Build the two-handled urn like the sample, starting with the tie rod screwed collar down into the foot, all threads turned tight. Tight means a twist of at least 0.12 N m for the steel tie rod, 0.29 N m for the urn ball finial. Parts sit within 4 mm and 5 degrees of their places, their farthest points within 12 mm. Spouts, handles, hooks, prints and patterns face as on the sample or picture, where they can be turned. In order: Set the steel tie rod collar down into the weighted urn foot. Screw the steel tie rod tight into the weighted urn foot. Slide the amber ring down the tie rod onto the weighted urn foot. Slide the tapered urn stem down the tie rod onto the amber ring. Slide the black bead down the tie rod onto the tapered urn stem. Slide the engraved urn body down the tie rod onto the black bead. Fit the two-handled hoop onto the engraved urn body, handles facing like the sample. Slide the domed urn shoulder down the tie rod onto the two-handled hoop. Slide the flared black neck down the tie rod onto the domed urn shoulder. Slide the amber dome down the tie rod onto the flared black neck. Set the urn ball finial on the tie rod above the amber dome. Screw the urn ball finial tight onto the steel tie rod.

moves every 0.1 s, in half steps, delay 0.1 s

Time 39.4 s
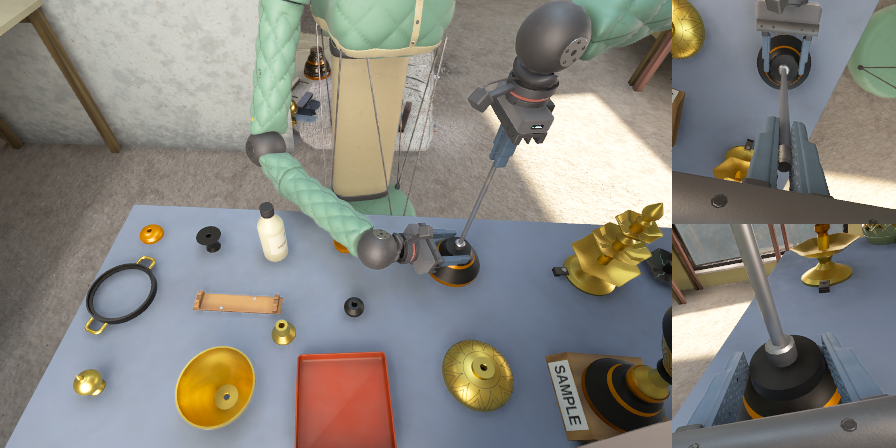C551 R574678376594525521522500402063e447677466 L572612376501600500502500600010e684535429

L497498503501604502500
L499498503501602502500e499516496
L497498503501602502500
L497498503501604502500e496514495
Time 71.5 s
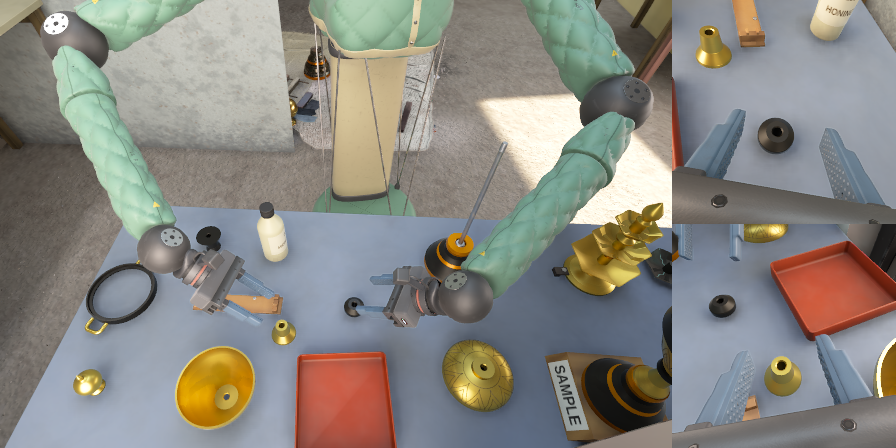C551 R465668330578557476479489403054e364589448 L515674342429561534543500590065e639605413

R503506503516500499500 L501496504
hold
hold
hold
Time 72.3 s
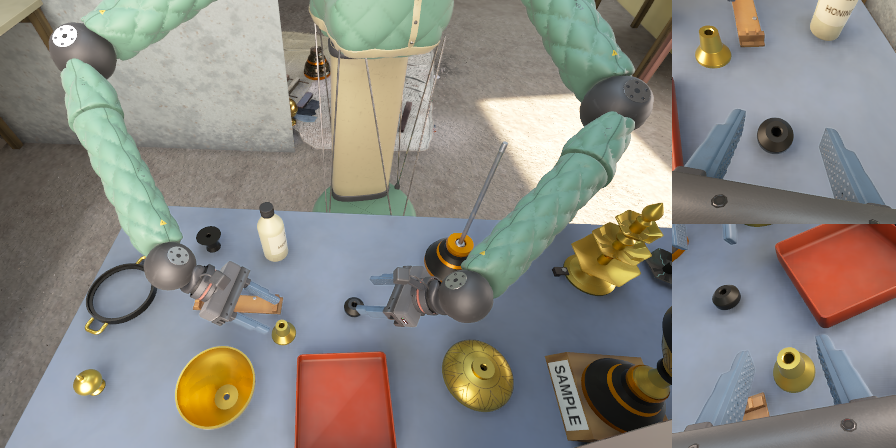C551 R468677330579559483479499402054e368593443 L515674342429561534543500590065e639605413

R523550501
R519536500500500500500
R513524500e526522477
R511516503
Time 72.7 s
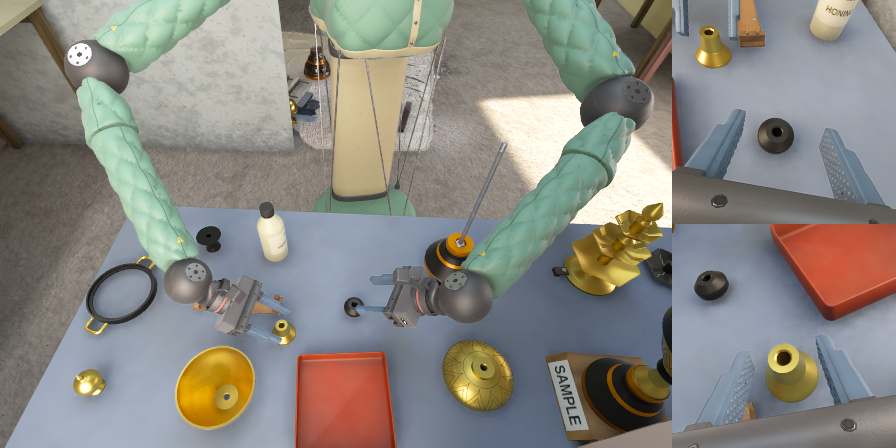C551 R473688330579559483479500402054e373600441 L515674342429561534543500590065e639605413

R504506501501500502500
hold
R501496502
hold
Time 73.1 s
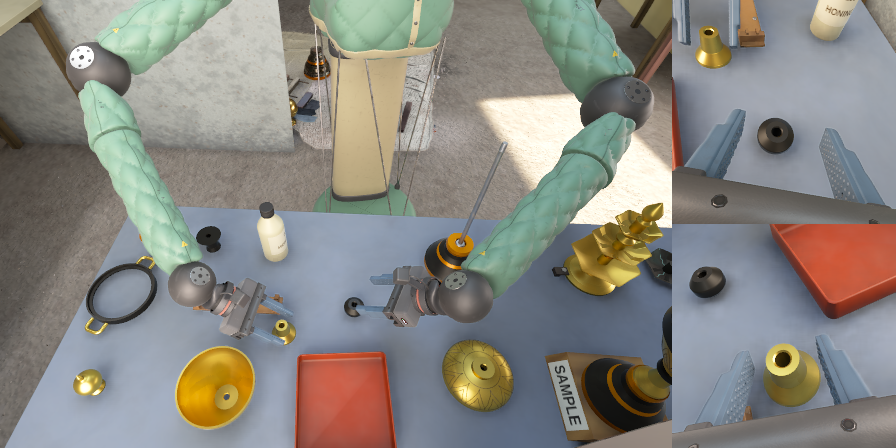C551 R473689329579559483479500402054e374601439 L515674342429561534543500590065e639605413

hold
hold
hold
R501494502
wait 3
R501496502500500500460
R501496502500500500460
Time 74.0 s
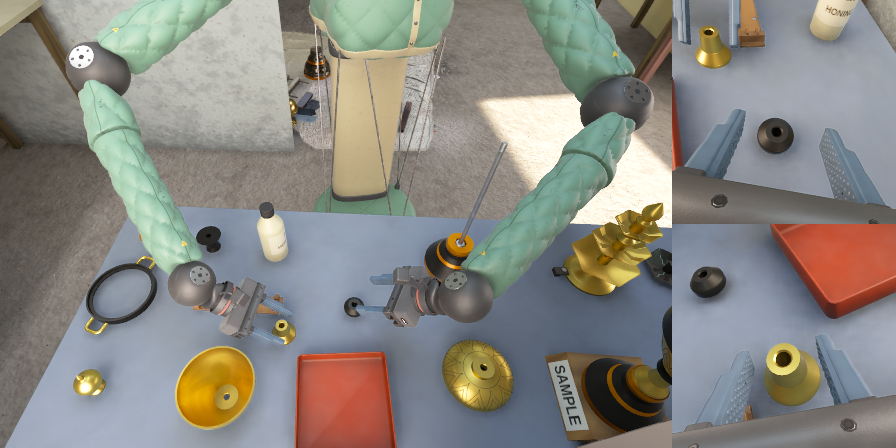C551 R473689330579559483479500402054e374600439 L515674342429561534543500590065e639605413

R503496501500500500460
R503496503500500500460
hold
R501496502
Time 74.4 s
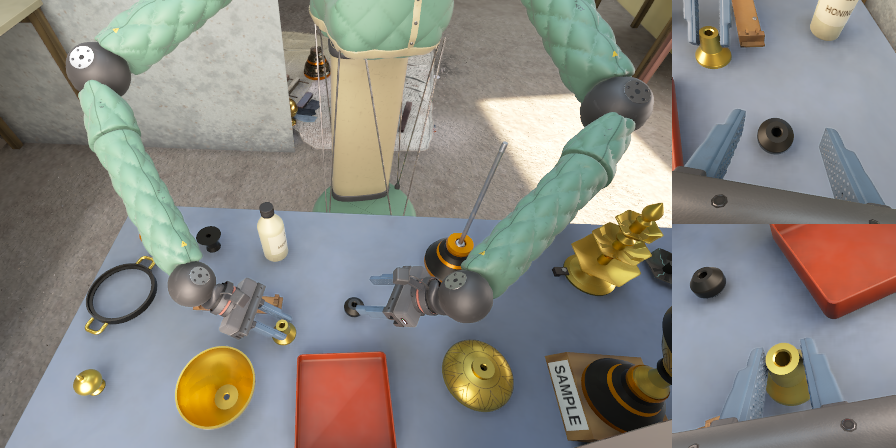C551 R473689329579559483479500402029e374600439 L515674342429561534543500590065e639605413

hold
hold
R504478505
R507454508
R518428515
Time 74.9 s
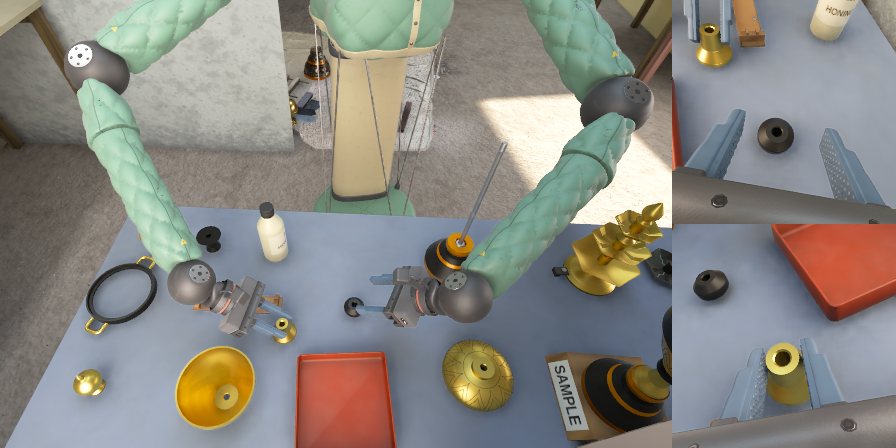C551 R474687330579559483479500402029e373600439 L515674342429561534543500590065e639605413

R533416523
R545410534
R554414541
R559416544e495464491
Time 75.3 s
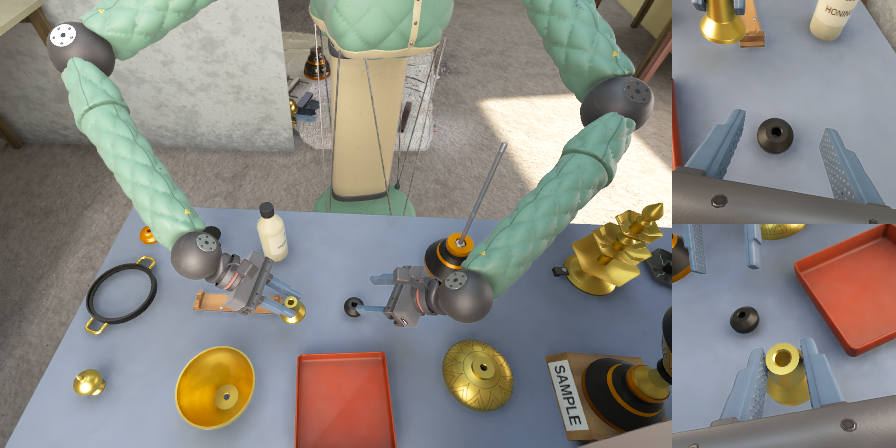C551 R481669335579559483479500402029e369591441 L515674342429561534543500590065e639605413

R564422546
R566428548500500500500
R567432549
R571432550
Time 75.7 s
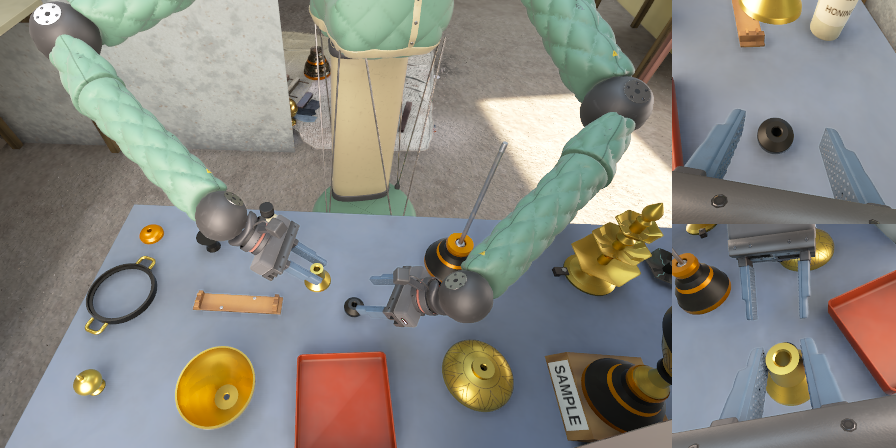C551 R493655344579559483479500402029e366582441 L515674342429561534543500590065e639605413

R572436552
R574436551
R576438553e520476466
R576440551e523476463
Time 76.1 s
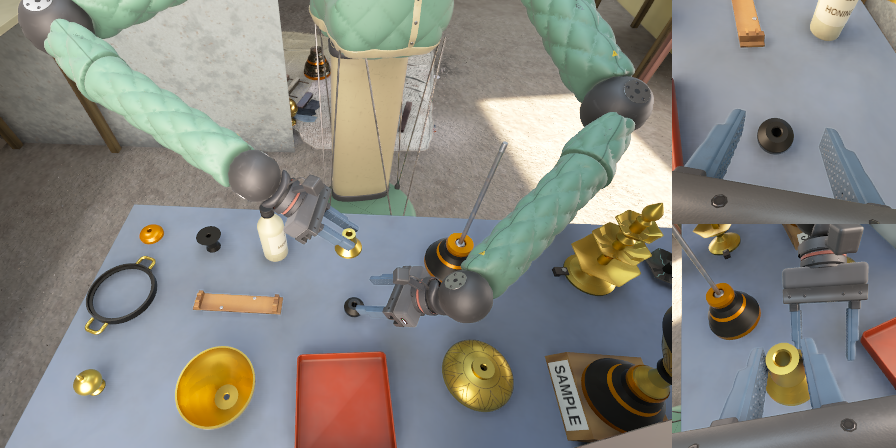C551 R510640356579559483479500402029e367576437 L515674342429561534543500590065e639605413

R578438552e527474460
R579440554
R576444553
R579444554
